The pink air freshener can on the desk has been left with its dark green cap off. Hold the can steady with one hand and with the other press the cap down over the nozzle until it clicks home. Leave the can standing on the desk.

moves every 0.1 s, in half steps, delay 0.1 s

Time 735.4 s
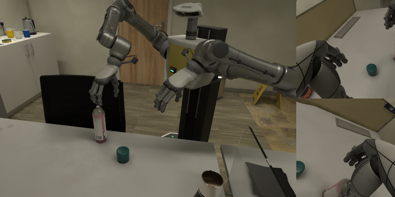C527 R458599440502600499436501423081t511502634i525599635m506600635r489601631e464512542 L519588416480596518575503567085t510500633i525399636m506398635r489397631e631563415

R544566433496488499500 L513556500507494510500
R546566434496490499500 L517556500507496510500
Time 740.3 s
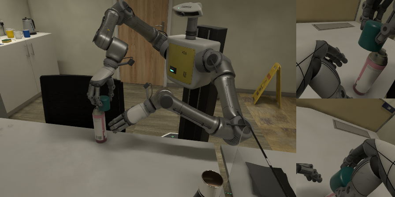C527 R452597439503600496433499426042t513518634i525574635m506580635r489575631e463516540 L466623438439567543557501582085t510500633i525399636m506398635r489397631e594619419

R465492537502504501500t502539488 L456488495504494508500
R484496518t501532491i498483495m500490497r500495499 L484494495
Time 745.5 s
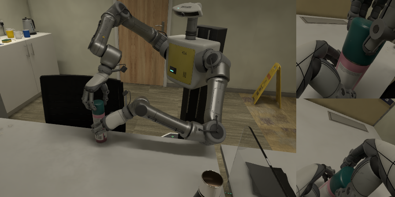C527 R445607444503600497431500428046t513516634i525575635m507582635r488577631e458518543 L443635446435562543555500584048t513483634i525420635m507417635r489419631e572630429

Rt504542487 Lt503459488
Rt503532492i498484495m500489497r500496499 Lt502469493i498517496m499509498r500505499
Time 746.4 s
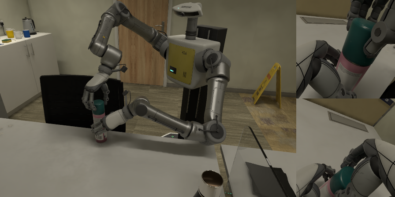C527 R445607445503600497431500428051t513513634i525577635m507584636r488578631e458518543 L443635447435562543555500584053t513486634i525418636m507415635r489417631e572630429

R500480503t499496500i499515499m500509499r501512500 L514486495t499506500i500491500m500491500r500491500
R500456503t499495500i500514500m500510500r501512500 L533468482t499507500i500489500m500489500r500489500
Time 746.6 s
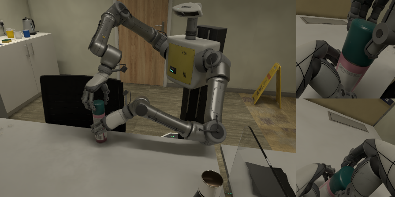C527 R445607445503600497431500428056t512512634i525580636m507587636r488581631e458518543 L443634446435562543555500584058t512488634i525415636m507412635r489415631e572630428

R502432504t499494500i500511500m500510500r500511500 L554448468500500500500t499507500i500489500m500489500r500489500
R502416504t499492500i500509500m500510500r500511500e503476520 L564436460t499507500i500491500m500491500r500491500
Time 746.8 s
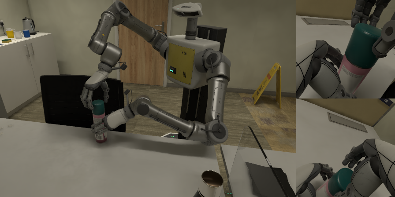C527 R445603444503600497431500428067t512509634i525591635m507593635r489590631e458516545 L446632444435562543555500584069t512492634i525409636m507406635r489408632e575629427

R502414504i500507500e505478516 L563438462t499504500m500495500
R500428503i500504500m500503500e503486512 L551448468m500499500
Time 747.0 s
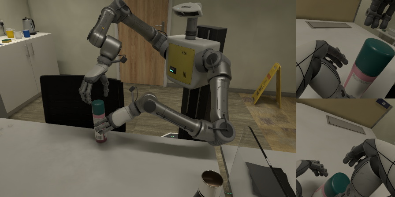C527 R445595444503600497431499428077t511505634i525596635m507599635r489597632e459513547 L453626440434562543555500584080t511497634i525402636m507399635r489401632e581625423

R498450503m500499500e500494507 L537462477m500502500
R499474504 L517480490
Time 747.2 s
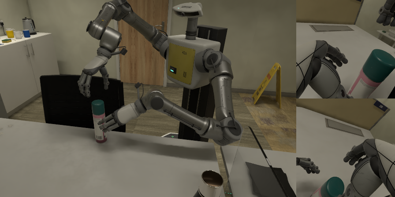C527 R445587445503600497431499428084t511502634i525600635m507603635r489601632e460511549 L459620436434562542555500584084t511499634i525400636m507398635r489399632e586621420

L507492498
hold
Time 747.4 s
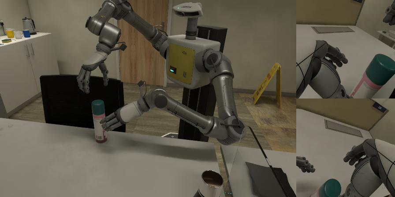C527 R445584445503600497431500428084t511501634i525601635m507601635r489601631e460510550 L461618435434562543555500584083t511499634i525400636m507399635r489399632e588619419

L500498503
R500498503
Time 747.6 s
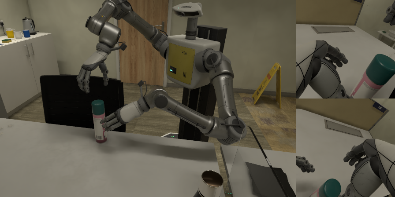C527 R445584445503600497431500428084t511501634i525601635m507601635r489601631e460510550 L461618435435562543555500584083t511499634i525400636m507399635r489399632e588619419

hold
hold
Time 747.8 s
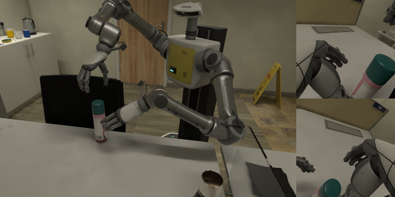C527 R445584445503600497431500428084t511501634i525601635m507601635r489601631e460510550 L461618435435562543555500584083t511499634i525400636m507399635r489399632e588619419

hold
hold
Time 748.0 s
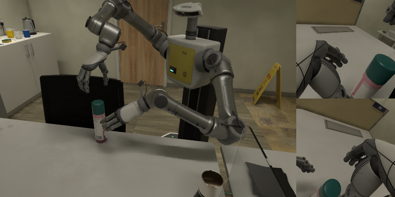C527 R445584445503600497431500428084t511501634i525601635m507601635r489601631e460510550 L461618435435562543555500584083t511499634i525400636m507399635r489399632e588619419

hold
hold
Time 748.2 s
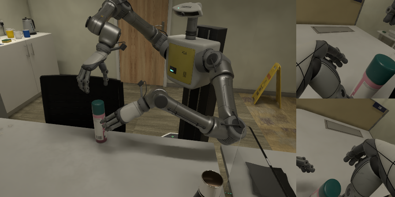C527 R445584445503600497431500428084t511501634i525601635m507601635r489601631e460510550 L461618435435562543555500584083t511499634i525400636m507399635r489399632e588619419

done
